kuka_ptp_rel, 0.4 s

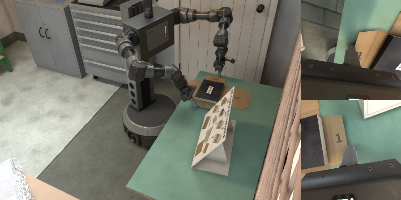R joints 94 32 -110 104 -48 -27 -47, 624 -161 782, 53 21 -82, 37 -93 1, 0. L joints 101 24 -115 95 -70 8 3, 545 204 778, 0 2 -100, 38 -93 -2, 0. Torso joints 599. Base. Camera 1519 -1311 2062, -58 50 -65, 69 72 -6

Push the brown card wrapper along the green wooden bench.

R: PTP_REL {A1 1.02, A2 -0.06, A3 0.51, A4 0.65, A5 -1.31, A6 0.53, A7 1.15}
L: PTP_REL {A1 0.83, A2 -0.11, A3 0.45, A4 0.14, A5 -0.69, A6 0.79, A7 0.21}
